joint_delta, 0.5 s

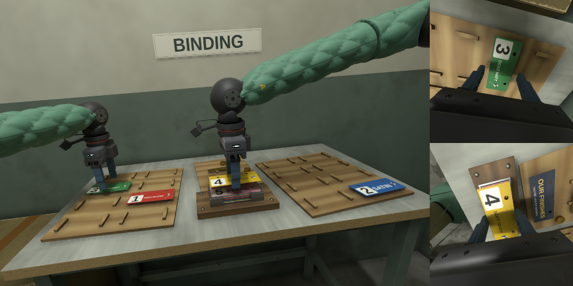R joints 121 34 -114 119 -71 73 2, 635 -58 79, 0 0 -100, 97 -26 0, 55. L joints 98 44 -95 88 95 -90 -63, 879 271 46, 0 0 -100, 96 -29 0, 69. Torso joints 452. Camera 201 147 331, 89 -33 -30, -37 -93 -7

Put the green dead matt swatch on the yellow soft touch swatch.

R489499495502486491505497 L488501499501491510500500
